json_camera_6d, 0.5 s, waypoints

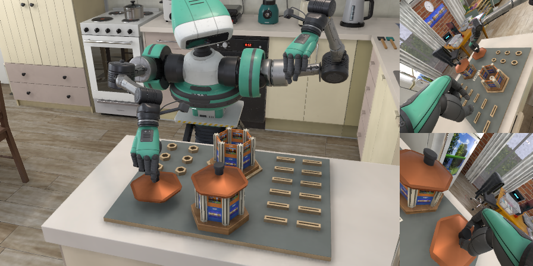R -127 119 1097, 3 88 47, -3 47 -88, 7, tips 15 32 124, 15 63 125, 6 44 69, -10 40 61, -21 40 55. L 282 -168 1180, 4 88 46, 71 -35 61, 4, tips 15 -33 125, 16 -60 126, 6 -44 74, -10 -40 66, -22 -39 60. Base. Camera 718, -3 -88 -47
{"right": {"position": [-0.127, 0.119, 1.097], "rotation": [0.999, -0.014, -0.040, -0.029, 0.472, -0.881], "gripper": 0.007, "thumb": [0.015, 0.032, 0.124], "index": [0.015, 0.063, 0.125], "middle": [0.006, 0.044, 0.069], "ring": [-0.010, 0.040, 0.061], "little": [-0.021, 0.040, 0.055]}, "left": {"position": [0.282, -0.168, 1.180], "rotation": [-0.705, -0.306, 0.640, 0.709, -0.351, 0.612], "gripper": 0.004, "thumb": [0.015, -0.033, 0.125], "index": [0.016, -0.060, 0.126], "middle": [0.006, -0.044, 0.074], "ring": [-0.010, -0.040, 0.066], "little": [-0.022, -0.039, 0.060]}, "base": [0.000, 0.000, 0.000]}

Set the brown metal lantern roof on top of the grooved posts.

{"right": {"position": [-0.045, 0.030, 1.114], "rotation": [0.997, 0.005, -0.075, -0.069, 0.468, -0.881], "gripper": 0.000, "thumb": [0.017, 0.052, 0.117], "index": [0.018, 0.044, 0.118], "middle": [0.006, 0.044, 0.063], "ring": [-0.010, 0.041, 0.057], "little": [-0.021, 0.041, 0.051]}, "left": {"position": [0.374, -0.168, 1.176], "rotation": [-0.848, -0.218, 0.483, 0.528, -0.416, 0.740], "gripper": 0.004, "thumb": [0.015, -0.033, 0.125], "index": [0.015, -0.060, 0.126], "middle": [0.006, -0.044, 0.073], "ring": [-0.010, -0.040, 0.066], "little": [-0.021, -0.039, 0.060]}, "base": [0.000, 0.000, 0.000]}
